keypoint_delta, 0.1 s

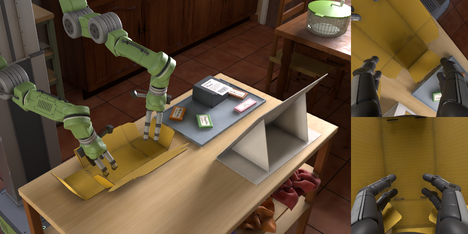R -226 1035 1139, 23 95 21, 67 0 -74, 56, tips 19 -36 147, 18 36 147, -18 36 147, -18 -36 146. L -59 945 1266, -13 99 9, 3 -8 100, 126, tips 19 74 147, 18 -74 147, -18 -74 147, -18 74 146. Base. Camera 1068, 1 59 81, 100 -3 0

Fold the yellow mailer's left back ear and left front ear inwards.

R504502500500500496498499506t500500500i500500500m500500500r500499500 L520502510458495495523504502t500500500i500500500m500499500r500501500 B500500500
